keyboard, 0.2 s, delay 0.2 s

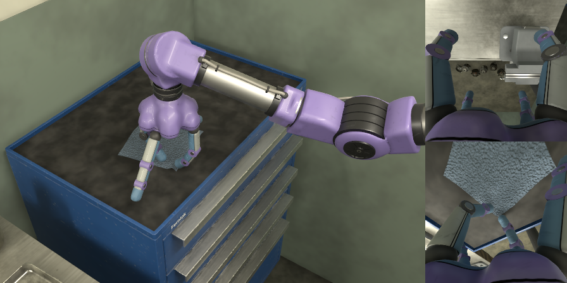R -94 737 814, -3 100 2, 91 3 -42, 22, tips 0 -21 179, 141 0 162, 0 21 179, -145 0 159. L -71 665 192, 0 100 0, -19 0 98, 195, tips 0 110 179, 110 0 179, 0 -110 179, -110 0 179. Camera 1723, 0 65 76, 100 0 0

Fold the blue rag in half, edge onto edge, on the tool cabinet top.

R> d3 r14 s6 index 2 0 -1
